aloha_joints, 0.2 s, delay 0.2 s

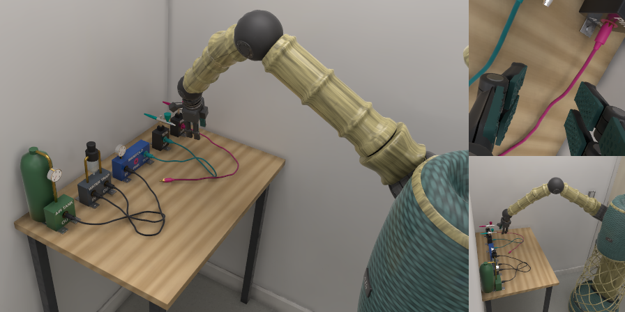R joints 124 14 -38 85 5 -31 -25, 696 -767 959, -5 -40 -91, -18 -90 40, 50. Torso joints 681. Base. Camera 478 685 1856, 4 -82 -57, -99 -11 9
[2.156, 0.244, -0.671, 1.492, 0.094, -0.533, -0.433, 0.45, 0.681, 0.000, 0.000, 0.000]

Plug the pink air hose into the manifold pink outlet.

[2.311, 0.324, -0.479, 1.565, 0.020, -0.595, -0.673, 0.45, 0.681, 0.000, 0.000, 0.000]
